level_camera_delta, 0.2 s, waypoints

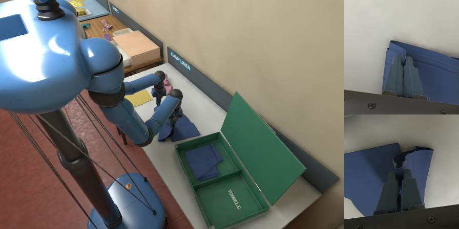R -39 982 906, -13 99 -5, -95 -13 -27, 10. L -141 1036 1171, -12 99 -4, 95 13 30, 5. Base. Camera 1111, -3 70 71, 100 4 0

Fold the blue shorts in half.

R517505506500500503496 L509502503499501503495 B500500500
